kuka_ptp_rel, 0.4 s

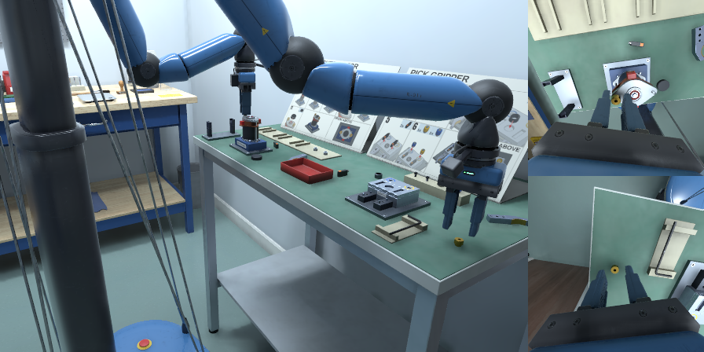R joints 55 31 57 0 -88 -66, 384 -657 44, 0 0 -100, -17 98 0, 34. L joints -16 14 98 0 -112 167, 494 98 124, 0 0 -100, -48 -88 0, 23. Torso joints 843. Base. Camera -318 -892 380, 63 69 -36, 74 -67 1

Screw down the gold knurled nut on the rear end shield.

R: PTP_REL {A1 0.02, A2 -0.06, A3 0.12, A4 0.01, A5 -0.06, A6 -0.02}
L: PTP_REL {A1 0.01, A2 -0.16, A3 0.15, A4 -0.01, A5 -0.01, A6 0.29}
L: GRIP(9.3)
